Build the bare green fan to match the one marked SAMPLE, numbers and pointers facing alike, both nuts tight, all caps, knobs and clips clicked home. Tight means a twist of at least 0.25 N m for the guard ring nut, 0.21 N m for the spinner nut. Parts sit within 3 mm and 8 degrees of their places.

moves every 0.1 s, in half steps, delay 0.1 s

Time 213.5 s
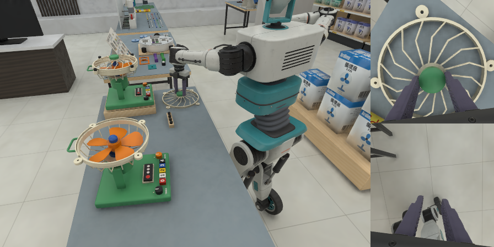C536 R614638585500600500600500494038e688563575 L485678581500600500582500443053e486588510

L500448500e488464497
L502462499
L499486498
hold
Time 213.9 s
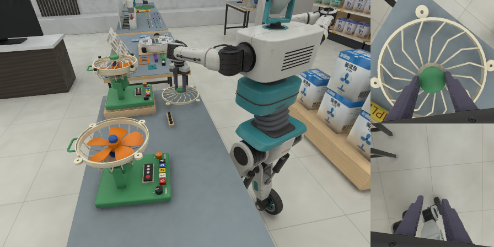C536 R614638585500600500600500494038e688563575 L485671581500600500582500443053e484583509

hold
hold
hold
L502466499
L500430493
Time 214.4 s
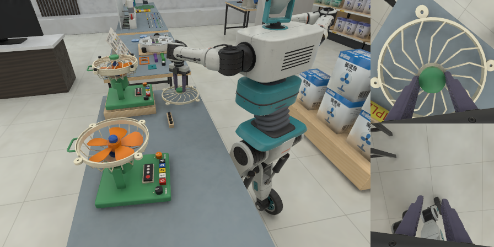C536 R614638585500600500600500494038e688563575 L485671581500600500582500443053e484582508

L490406470
L481406440499502498500
L471422412e438448412
L465448392499502498500e439458396
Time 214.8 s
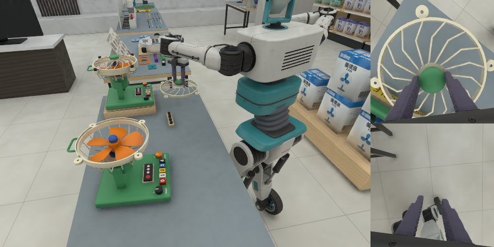C536 R614638585500600500600500494038e688563575 L482651572500600501582501442053e473570495

L463474378
L461492375497502500500
L460500373
L460500373
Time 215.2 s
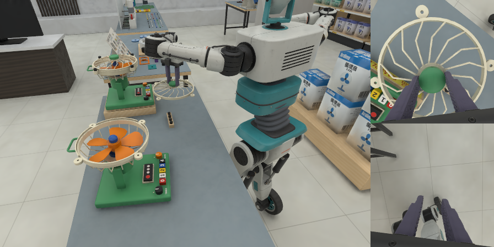C536 R614638585500600500600500494038e688563575 L473646546500600501581501441053e462568468

L462500374499502498500
L462500374
L461494375497502500500
L462482379
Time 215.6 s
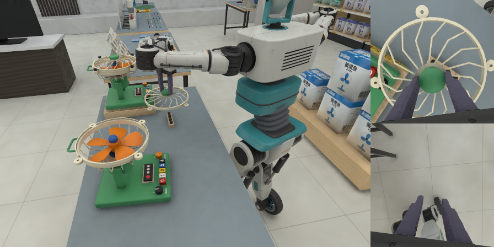C536 R614638585500600500600500494038e688563575 L465646519500600501580501440053e461571440

L465452392497502500500
L469424404
L473406416
L475400422497502500500
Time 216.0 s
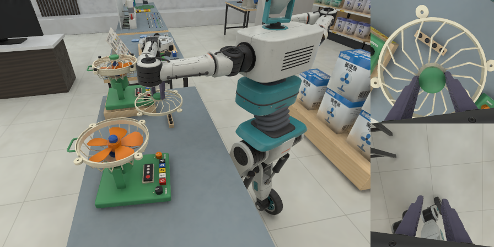C536 R614638585500600500600500494038e688563575 L458636499500600501580501440053e466573423

L476398423
L479404427499502498500
L483436446
L490470465
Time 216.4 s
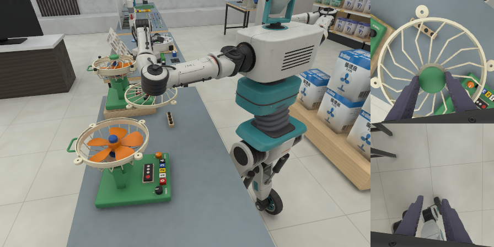C536 R614638585500600500600500494038e688563575 L453612481501600502579501438053e471575413

L491486474
Re502500499 L491488477e509492486
Re500502500 L492488479e510484483
L493488478e512488486
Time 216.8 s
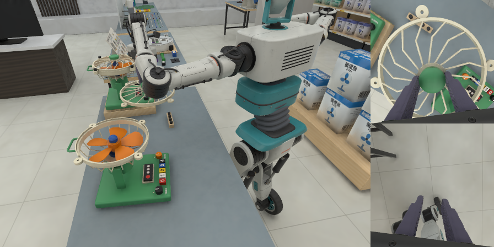C536 R614638585500600500600500494038e688563575 L451609475501600501579500438053e473574410

Re502500499 L492486476e511490485
L492488476e512488486
L494490475500502500500e514486485
L482492444e533478461
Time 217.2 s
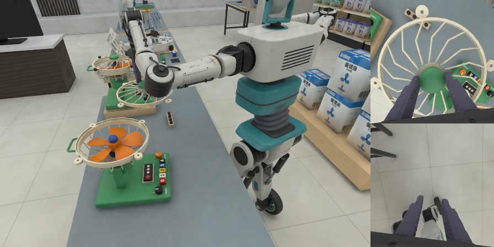C536 R614638585500600500600500494038e688563575 L449607470501600501579500438053e476571407

L468496402e558462438
L463498378e577440432
L462498374500502500500e582426443
L460498378e573428461
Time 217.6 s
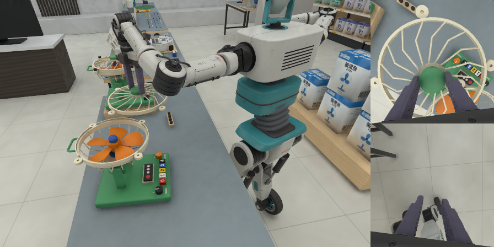C536 R614638584500600500600500494038e688563575 L442606448502600501578499437053e491560393

L460498378500502503500e554454476
L461498375
L462498377498502501500
L465500387
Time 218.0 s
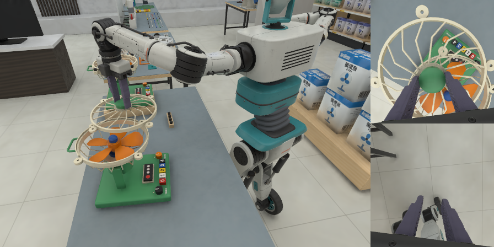C536 R614638585500600500600500494038e688563575 L433606421501600502577500436053e500554389

L469504404
L481514440
L492524479
L499520498
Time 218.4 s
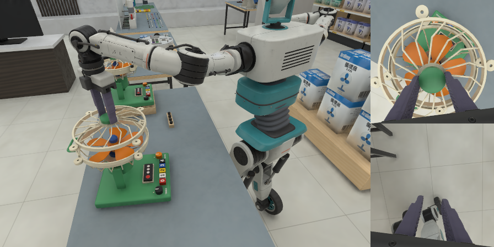C536 R614638585500600500600500494038e688563575 L428608404501600501577500436053e500555389

hold
L501500502
hold
L500502503
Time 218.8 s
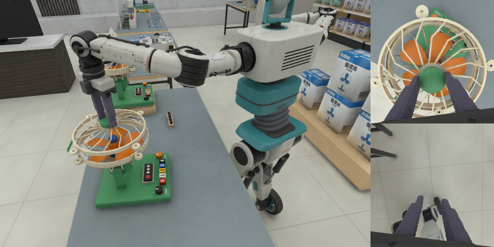C536 R614638585500600500600500494038e688563575 L428609404501600501577500436053e500555388

L501518502
L501540502
L501540502
L500528500
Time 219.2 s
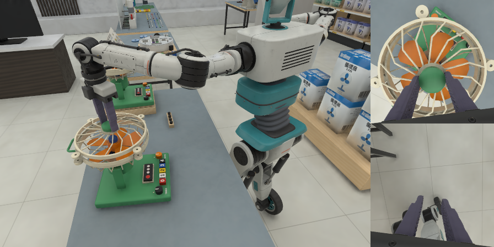C536 R614638585500600500600500494038e688563575 L428616404501600501577500436053e500557388

L500516500
L500510500
L500506500
hold
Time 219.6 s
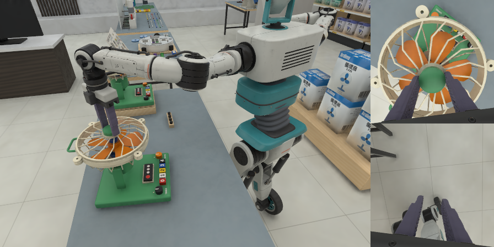C536 R614638585500600500600500494038e688563575 L428619404501600501577500436053e500558387

hold
L500502500500500500511
hold
hold
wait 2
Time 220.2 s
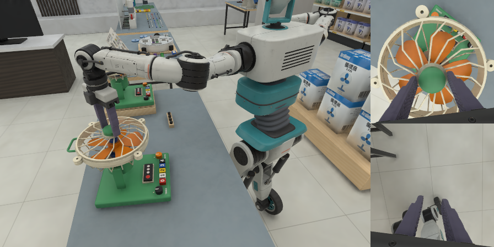C536 R614638585500600500600500494038e688563575 L428619404501600501577500436064e500558387

hold
L500492500
L500472500
L505456514
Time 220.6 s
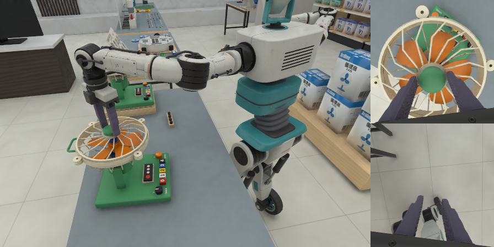C536 R614638585500600500600500494038e688563575 L428616404501600501577500436064e500557387

L515448548500494500500
L527458582500488500468
L535486606500480500500
L540514617502476499500
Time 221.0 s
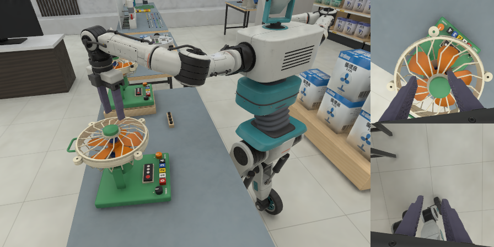C536 R614638585500600500600500494038e688563575 L433608420500600500582500443064e500555388

L544528621502474499500
L545540616502474499500
L542560605502474499500
L540580595502474499500
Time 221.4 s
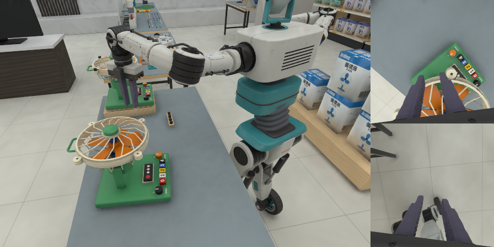C536 R614638585500600500600500494038e688563575 L443617445500600500592500460032e495555391

L538592589502474499500
L537596584502474499500
L537594582502474499500
L537594582503474500500
